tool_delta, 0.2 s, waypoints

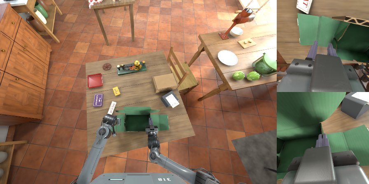R 104 914 94, -2 50 87, 100 0 2, 2. L -180 877 67, 1 100 0, 100 -1 1, 36. Base. Head 0 69. Camera 986, 0 93 36, 100 0 0

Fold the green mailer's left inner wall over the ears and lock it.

R495499501500498499502 L498441515500515500471 B500500500 E501500
